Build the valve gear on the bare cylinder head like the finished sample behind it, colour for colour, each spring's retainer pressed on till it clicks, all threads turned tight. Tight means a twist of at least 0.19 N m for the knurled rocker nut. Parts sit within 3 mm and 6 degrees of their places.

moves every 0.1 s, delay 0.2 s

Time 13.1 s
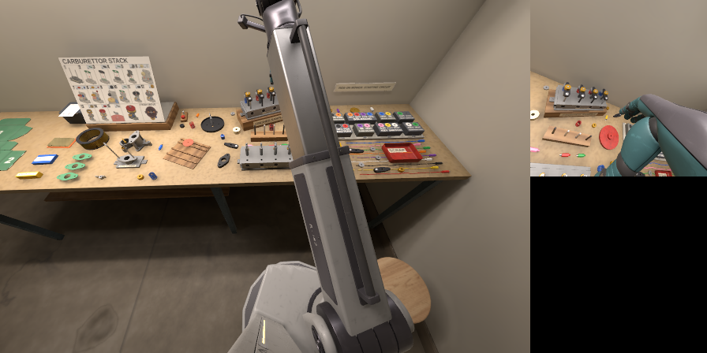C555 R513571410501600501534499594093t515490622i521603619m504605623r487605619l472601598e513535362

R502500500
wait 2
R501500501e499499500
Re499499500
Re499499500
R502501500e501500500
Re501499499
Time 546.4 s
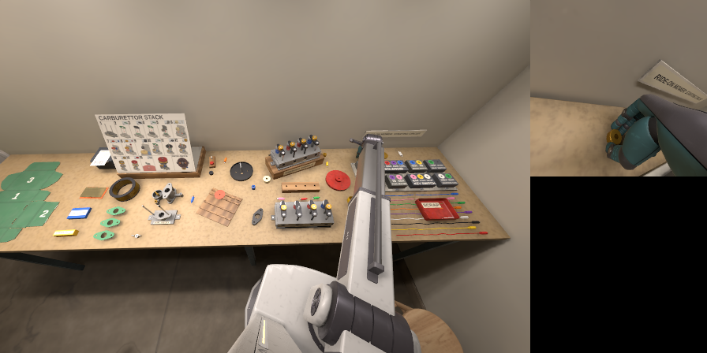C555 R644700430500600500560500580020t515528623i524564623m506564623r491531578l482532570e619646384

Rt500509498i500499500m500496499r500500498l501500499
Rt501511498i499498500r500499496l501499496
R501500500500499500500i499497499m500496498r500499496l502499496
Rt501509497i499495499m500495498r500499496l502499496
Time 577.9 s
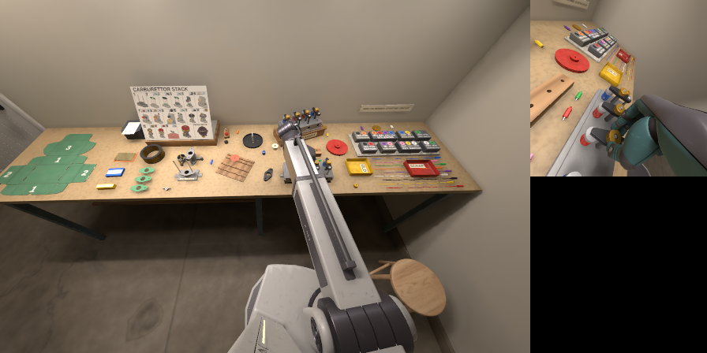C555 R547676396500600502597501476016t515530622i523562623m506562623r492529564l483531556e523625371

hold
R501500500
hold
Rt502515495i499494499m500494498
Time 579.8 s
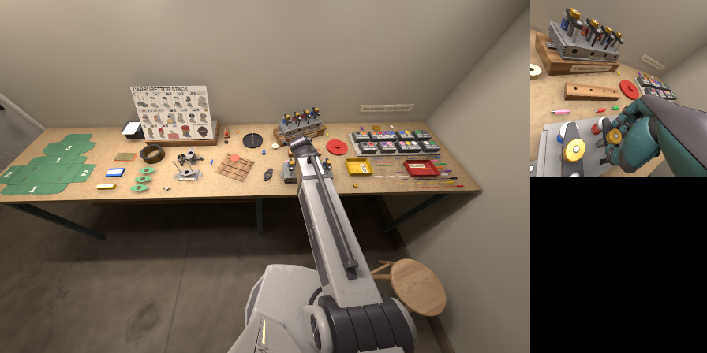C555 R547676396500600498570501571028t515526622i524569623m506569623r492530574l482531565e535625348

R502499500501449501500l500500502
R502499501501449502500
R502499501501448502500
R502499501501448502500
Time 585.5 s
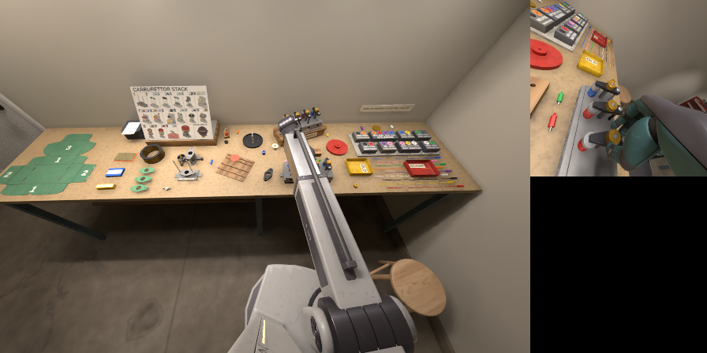C555 R547676396500600500593500462021t515528622i524565623m505564623r493528565l483531557e524625381

R501500500501447500500t500498500r500500501l500500501
R501500500501447500500i500501500m500502500r500500503l500499505
R501499500501447501500m501501500r499502507l500499507
R501499500501447501500i499501500m501501500r499502506l499501507
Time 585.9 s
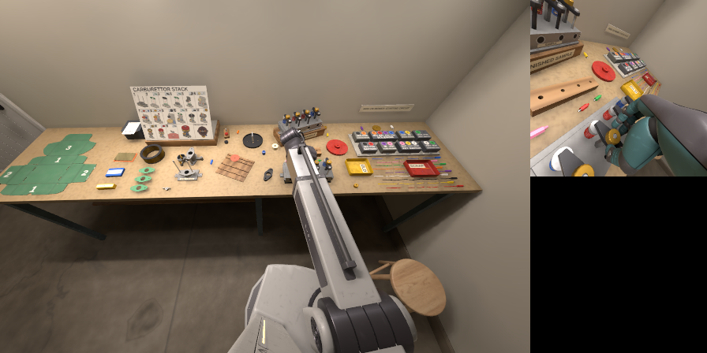C555 R547676396500600499593501538027t515525621i524568622m505567623r493528566l483531557e526625360

R501500500502447501500r499501505l500501505
R501500500502447501500r500501503
R502499501502448501500r500501503l500501502
R502499501502448501500r500501503l500501502
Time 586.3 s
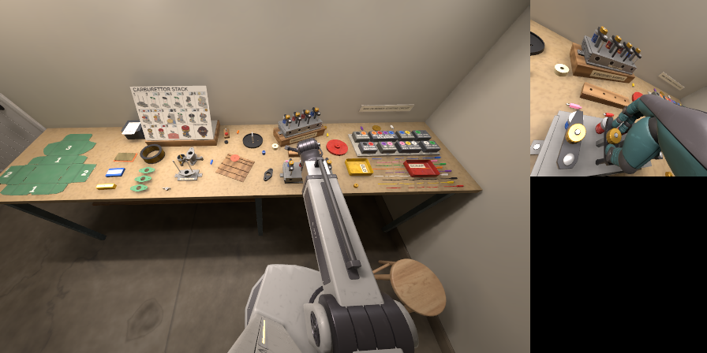C555 R547676396500600498538501593028t515526622i523569623m506569623r492529574l482531565e539625345

R502499501501448501500l500501502
R502499501501448502500r500501502l500501504
R502499501501448502500
R502499501501448502500
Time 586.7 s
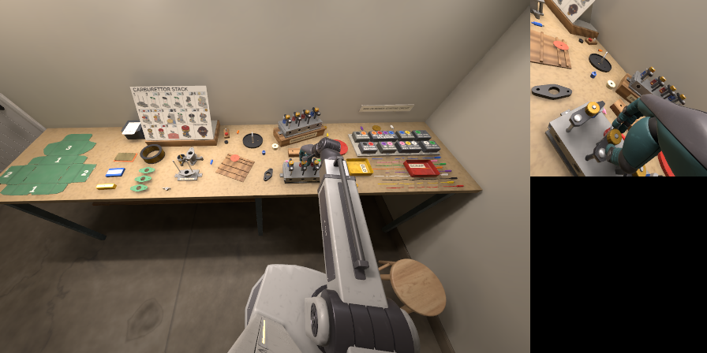C555 R547676396501600499461502592028t515526622i523569623m506569623r492531577l482532567e555625346

R501499501500447501500
R502499501500447501500
R502499501500447501500
R502500501500448501500
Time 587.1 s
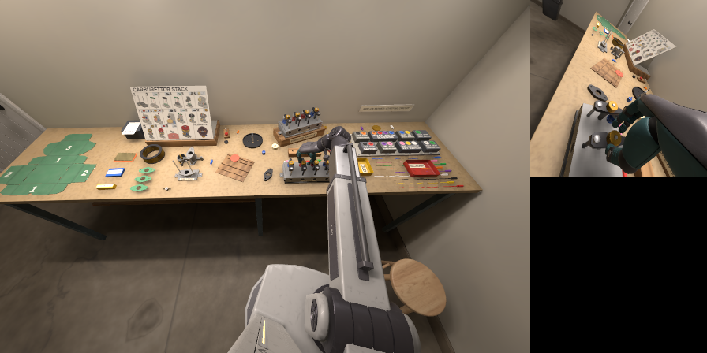C555 R547676396501600500411501546028t515526622i523569623m506569623r492531578l482533570e568625362

R501500501499448501500
R501499501499451501500
R501499502499470501500
R501500501499490500500
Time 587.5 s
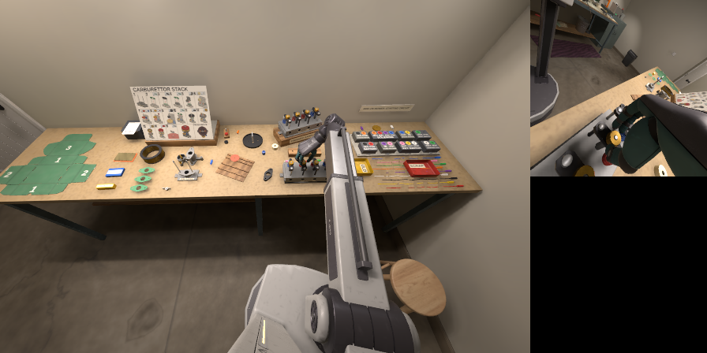C555 R547676396500600501408501460028t515526622i523569623m506569623r492531578l482533570e568625383

hold
hold
Rt500501500i500501500m500499500
R501501501t500505500i500498500m500496500
R501502501500501500500m500496500
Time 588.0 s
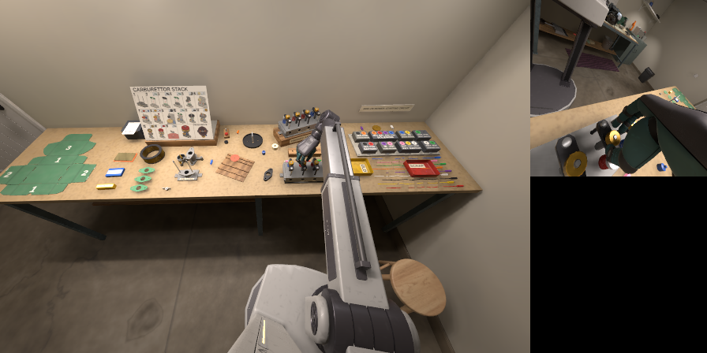C555 R547676396500600500416500445028t515526622i523569623m506569623r492531578l482533570e565625390

Rt500504500m500496500
R501500500500501500500t500499500i500498500m500496500
R501500500i500498500m500498500
Rm500501500
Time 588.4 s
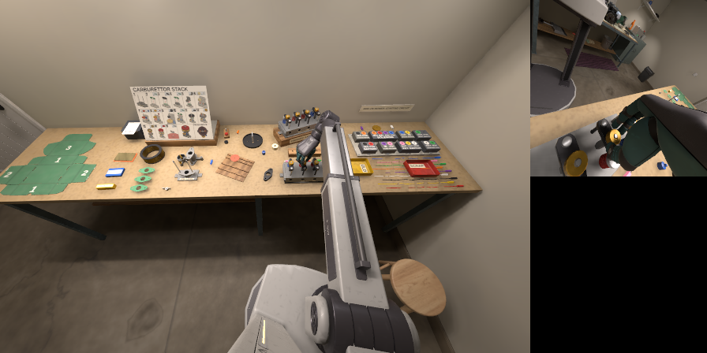C555 R547676396500600500416500446022t515529622i523567623m506565623r492531578l482533570e565626390

R501500500500505500500i500498501
R501500500500523500500i500498500
R501500500500542500500i500496500
R502500500500551500500i500495499
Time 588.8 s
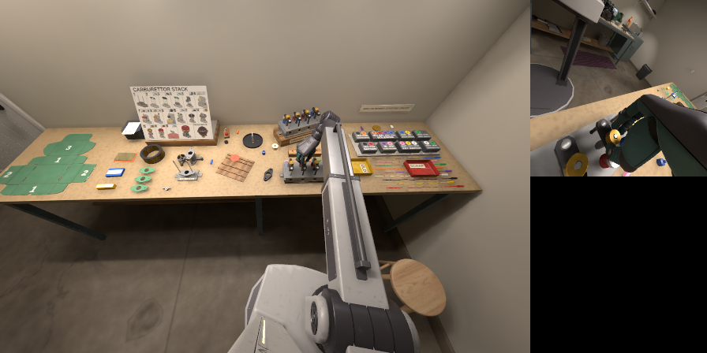C555 R547677396501600500412500453022t515527622i523565623m506565623r492531578l482533570e565626389

R501499500501553500500t500507499i500497500m500496499r500500499
R501500500501554500500t501514496i499494499m500493498r500499496l501499497
R501500500500553500500t502520493i498491498m499490496l501499496
R501500500500553500500r500499496
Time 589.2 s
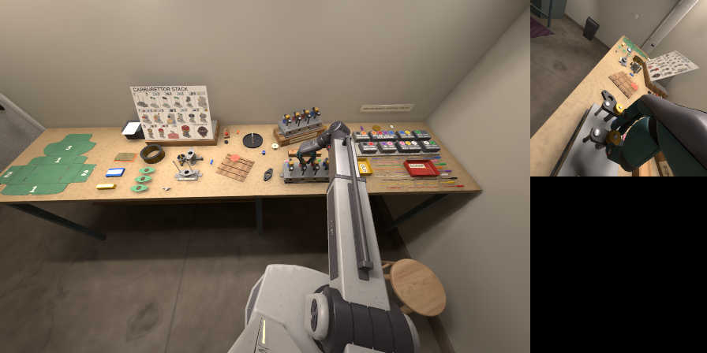C555 R547677396501600499404501527019t515529622i524563623m506563623r492532578l482532570e570626371

R501500500501553499500t503519493i498489497m500490496r500499496l501499496
R501500500501552499500m500491497r500499496l501499496
R501500500500553499500r500499496l501500496
R501501499500553499500r500499496l501500496
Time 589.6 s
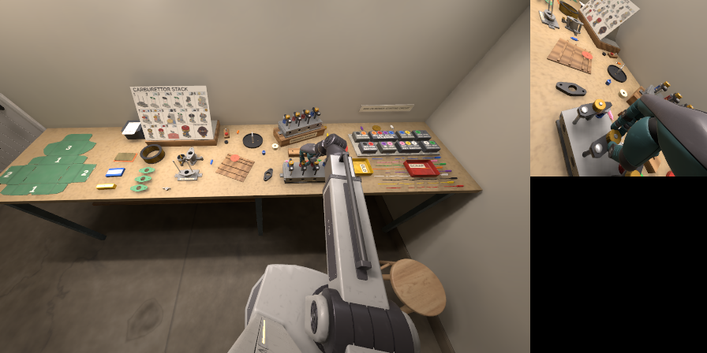C555 R547677396500600499453501588016t514530621i524562623m506562622r492530573l483531564e562625351

R501501500501552499500r500499496l501500496
R501501500500553499500r500499496
R501501500500554499500r500499496l500500498
R501501500500554498500
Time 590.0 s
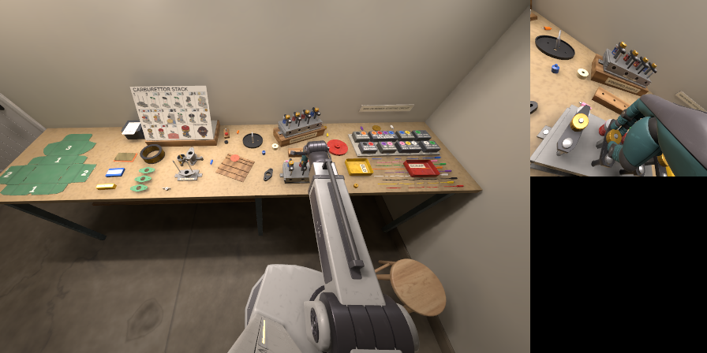C555 R547677396499600499520501598016t514531621i524562623m506562623r492529569l484531560e545625344

R501501500499553498500r500500497l500500499
R501500500499553499500
R501500500499553499500
R501501500498553499500r500501497
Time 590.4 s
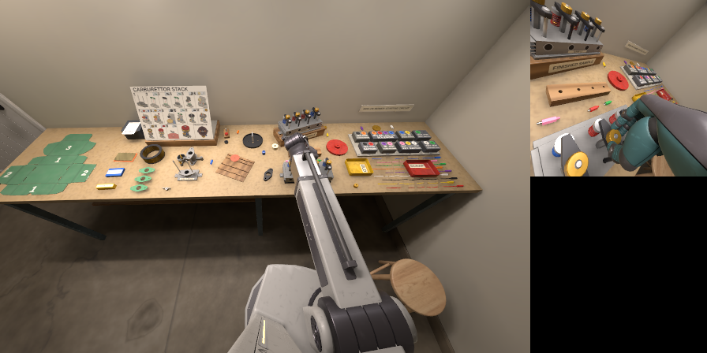C555 R547676396499600501590500544016t515531621i524562623m506562623r492528566l483531557e529625354

R501500500498549500500
R501500500499531500500
R501500500499510499500
hold
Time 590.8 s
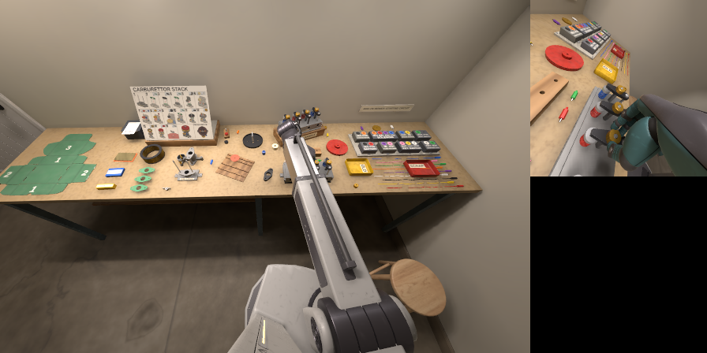C555 R547676396499600501597501477016t515531621i524562623m506562623r492529564l483531556e523625374

Rt503517495i498490498m500492497
Rt502510497i499494498m500495498
R501499500t500504499i500498499m500498499r500500499
Rt500500499i500501500m500501500r500500501
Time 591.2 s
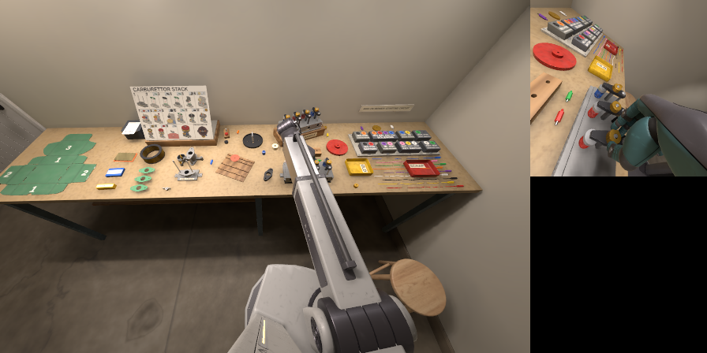C555 R547676396500600500595500468017t515530622i524562623m506562623r493529564l483531556e523626376

R500499500r499500500
R501498500500497501500t500500499i500501500m500501500r500500499
R501498500500479501500t500499500i500501500m500501500r500500499
R501499500500460501500t500497500i500503499m500503499
R501500499501451500500t500496500m500504499
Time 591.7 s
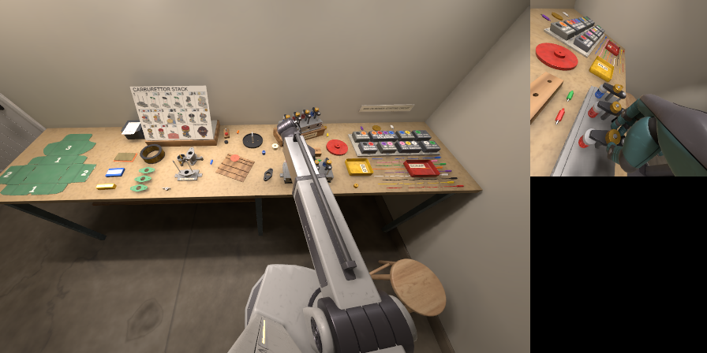C555 R547676396500600500597500474021t515528621i524564623m506564623r493529565l483531557e523625376

R501500500501449500500t500498500i500502500m500503500
R501500500501448501500i500502500r500500503l500499504
R501500500501449501500m500501501r499500503l499500508
R501500500501449501500i500501500r499501509l500500506
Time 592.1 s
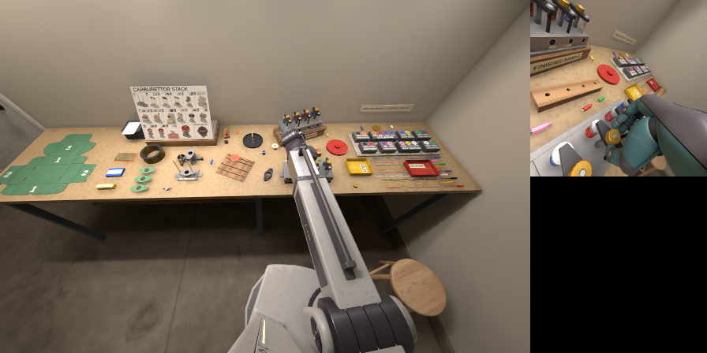C555 R547676396500600499593500537027t515525621i524567622m506568622r493529565l483531557e526625358

R501500500501450501500t500501501l499503506
R502499500502449501500l500502507
R502499501502449501500r499502505l500501506
R502499501501449502500r500501503l500501502
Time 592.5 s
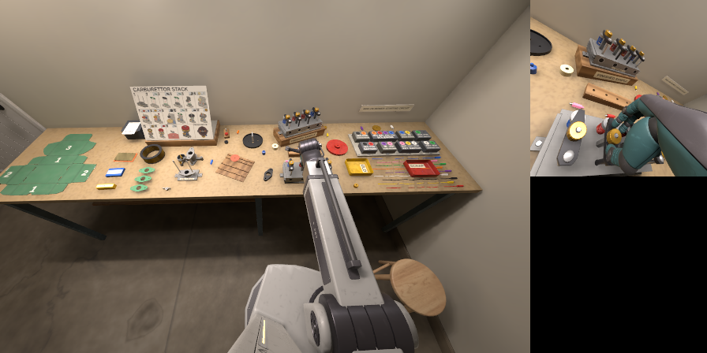C555 R547676396501600498532501595028t515526622i524569623m506569623r492530574l482532565e539625345

R502499501501450502500r500501502l500501502
R502499501501449502500
R502499501501452502500l500500502
R501499501501470502500
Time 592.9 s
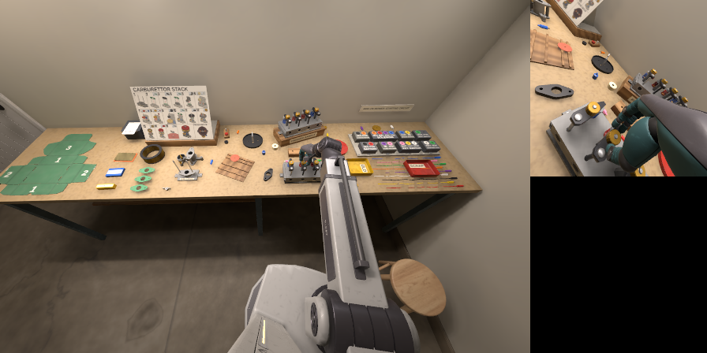C555 R547676396501600499457501590027t515526622i524569623m506569623r492531578l482533569e556625347

hold
hold
hold
hold
